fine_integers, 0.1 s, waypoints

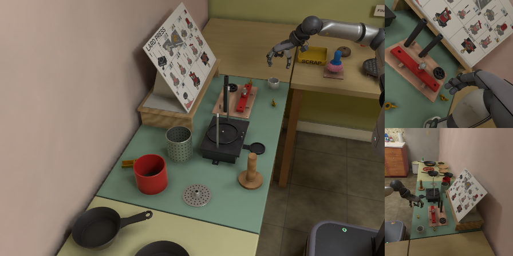R 468 -336 172, 0 1 -100, 99 -11 0, 56, tips 13 5 105, 20 74 106, 5 74 105, -9 34 55. Base. Camera 388 984 943, 25 -72 -65, -95 -30 -5
46816,-33642,17188,-23372,-20891,-76,5649,1265,527,10518,1961,7448,10575,549,7425,10513,-881,3429,5506,0,0,0

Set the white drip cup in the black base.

48532,-40724,11639,-23144,-21205,36,5885,1278,368,10408,1958,7501,10572,544,7475,10522,-880,3438,5506,7,19,13
